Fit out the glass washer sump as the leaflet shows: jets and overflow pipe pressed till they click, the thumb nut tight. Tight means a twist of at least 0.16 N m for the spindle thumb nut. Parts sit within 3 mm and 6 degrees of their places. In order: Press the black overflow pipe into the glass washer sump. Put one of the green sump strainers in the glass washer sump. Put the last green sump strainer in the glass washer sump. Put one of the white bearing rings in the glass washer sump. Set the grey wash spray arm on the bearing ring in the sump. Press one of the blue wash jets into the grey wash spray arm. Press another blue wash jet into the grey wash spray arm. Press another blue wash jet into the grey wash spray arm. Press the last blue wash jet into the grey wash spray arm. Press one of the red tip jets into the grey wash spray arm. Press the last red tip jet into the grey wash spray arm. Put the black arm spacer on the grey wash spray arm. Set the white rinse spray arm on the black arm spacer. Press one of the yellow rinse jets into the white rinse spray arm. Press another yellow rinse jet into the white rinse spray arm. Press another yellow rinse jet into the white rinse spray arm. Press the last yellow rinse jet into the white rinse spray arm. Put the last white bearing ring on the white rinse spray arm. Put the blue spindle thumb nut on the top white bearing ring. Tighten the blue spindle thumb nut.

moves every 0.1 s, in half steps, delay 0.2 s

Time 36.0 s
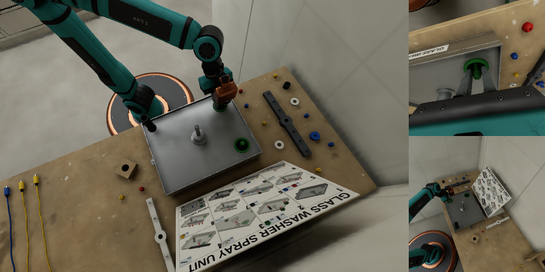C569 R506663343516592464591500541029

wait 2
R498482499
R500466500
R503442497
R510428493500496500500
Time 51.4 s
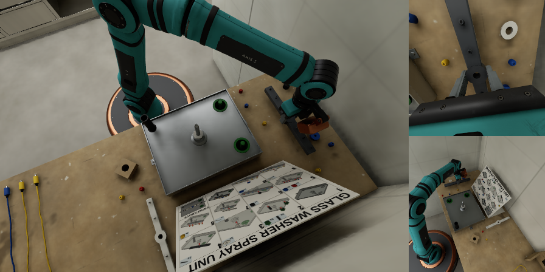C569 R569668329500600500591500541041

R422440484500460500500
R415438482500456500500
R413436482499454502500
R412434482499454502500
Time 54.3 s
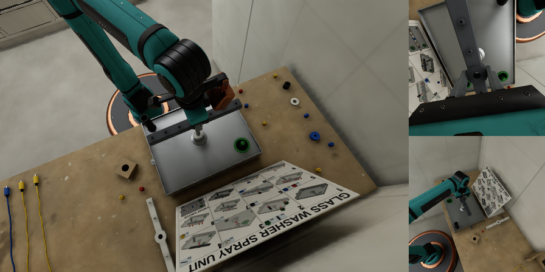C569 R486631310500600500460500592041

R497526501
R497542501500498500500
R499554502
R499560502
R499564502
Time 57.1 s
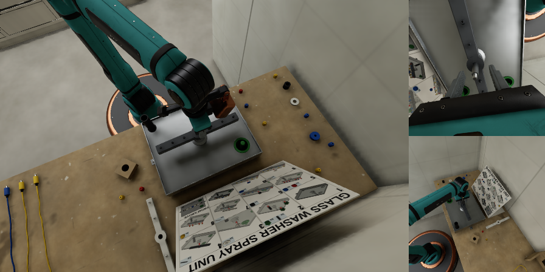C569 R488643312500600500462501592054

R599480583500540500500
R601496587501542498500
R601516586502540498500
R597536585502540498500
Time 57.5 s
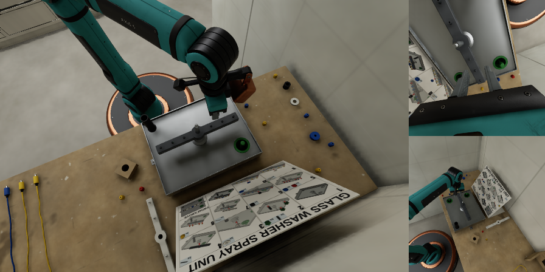C569 R501635323500600499480501598035

R590560578502536498500
R582580570500534498500
R570596560500528498500
R560606552500526500500
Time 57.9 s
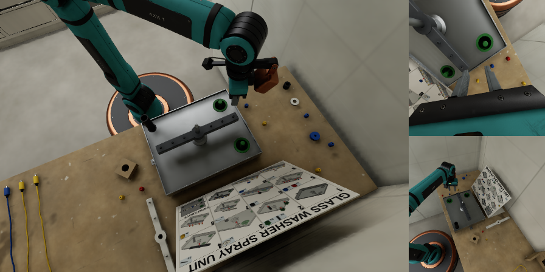C569 R518640336500600500503500600035

R549604542502520500500
R538596535502516500500
R525574524502510498500
R513554516500506498500
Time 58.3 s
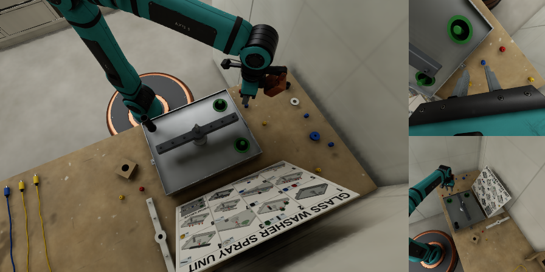C569 R530657346499600500518501598035

R504530507
hold
R499502502
hold
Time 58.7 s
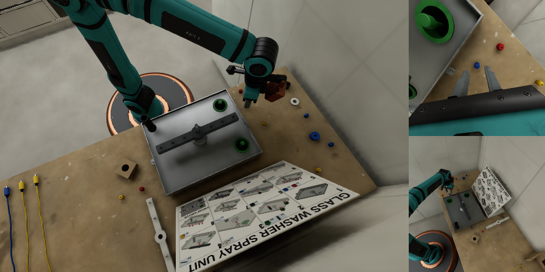C569 R533667349500600500523500597035

hold
R498512500
R498528500
R498540500
R498540500
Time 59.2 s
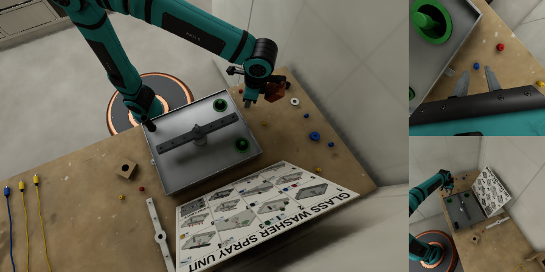C569 R533668349500600500523500597035

R498528500
hold
hold
R498498500500500500465
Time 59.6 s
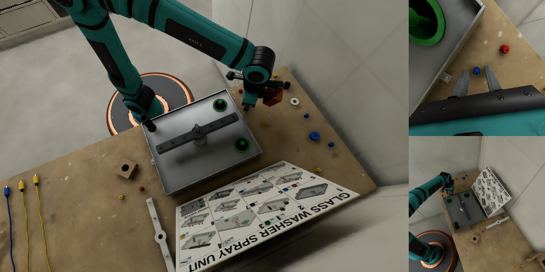C569 R533675349500600500523500597035

hold
hold
hold
R498496500
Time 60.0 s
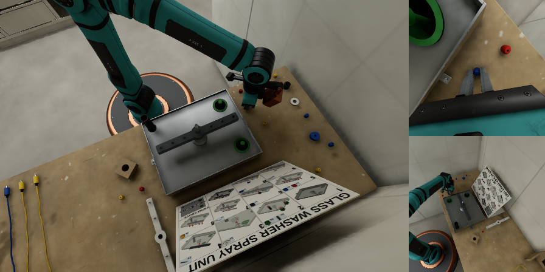C569 R533676349500600500523500597015

R498490500
R499482502
R499470502
R499464502
R498464500
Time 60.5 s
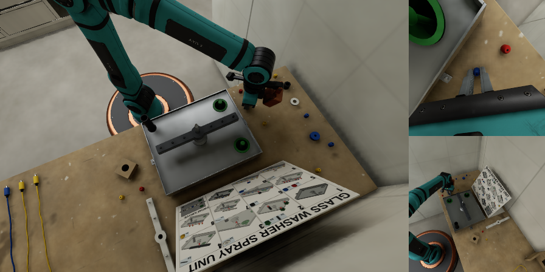C569 R533675348500600500523500597015

R496468501
R498478500
hold
hold
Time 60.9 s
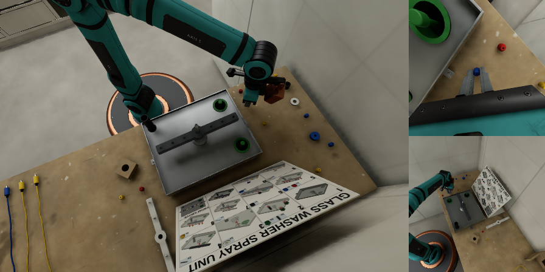C569 R533670349500600500523500597015

hold
R491484498500502498500
R484470492500504498500
R471448482500506498500
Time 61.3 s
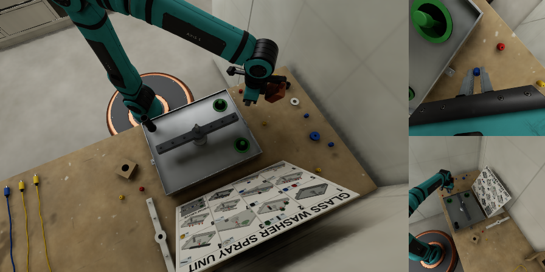C569 R533668349500600500523500597015

R458432471500508500500
R445414460500510500500
R434404454500512500500
R427400448500514500500
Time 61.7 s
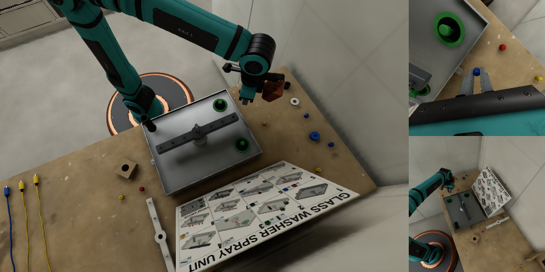C569 R528660345501600500527500596015

R421404445499514502500
R415412439499516503500
R410416436499516503500
R405424435500518500500
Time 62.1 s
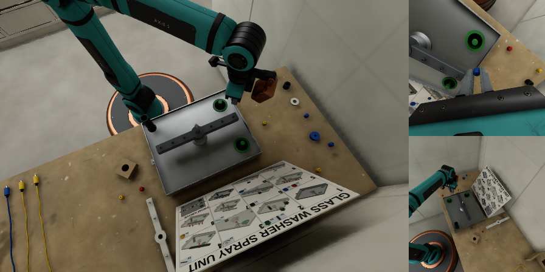C569 R517644336501600500534500594015

R403430431498518501500
R399440428498518501500
R396452425499520503500
R393472424499520503500
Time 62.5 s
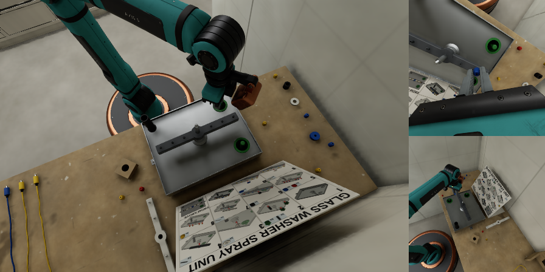C569 R501631325501600500544499590015

R394492425498520501500
R405520432498518501500
R421546443498514501500
R443568461498510501500
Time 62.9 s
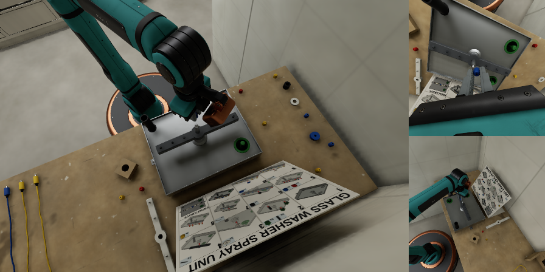C569 R484627312501600500554499584015

R463578474498506501500
R482572488
R492556496
R496532501
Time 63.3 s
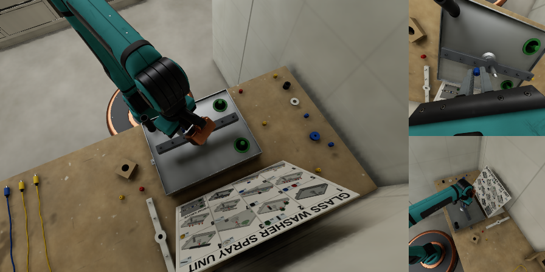C569 R475638305500600500558500581015

hold
hold
R498500501
hold
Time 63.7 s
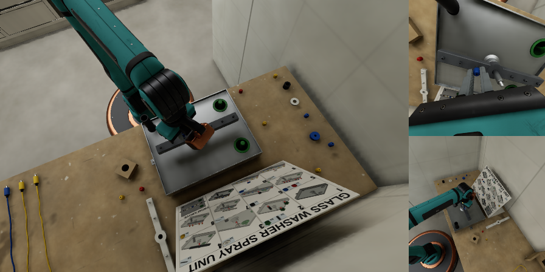C569 R474644305500600500559500581015

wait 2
R498504501
R500510500
R500514500
R500516500
R498518501
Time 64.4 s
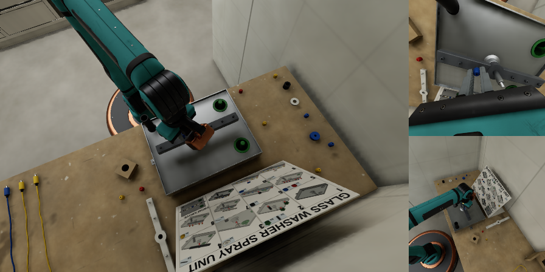C569 R474645305500600500559500581015

R498520501
R500522503
R500520503
hold
